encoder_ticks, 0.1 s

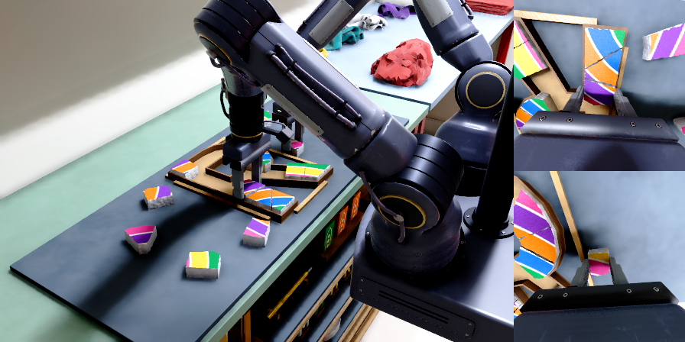R joints -10 43 -4 102 -27 40 36, 467 -156 41, 0 0 -100, -14 -99 0, 36. L joints 1 48 25 104 -52 51 -123, 443 79 49, 0 1 -100, 1 100 1, 55. Torso joints 527. Base. Camera -104 866 675, 47 -71 -52, -83 -55 -1
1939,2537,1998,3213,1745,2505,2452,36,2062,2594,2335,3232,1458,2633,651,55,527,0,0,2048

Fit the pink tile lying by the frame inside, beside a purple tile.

1939,2537,1998,3213,1745,2505,2452,32,2061,2599,2332,3233,1455,2628,655,65,527,0,0,2048
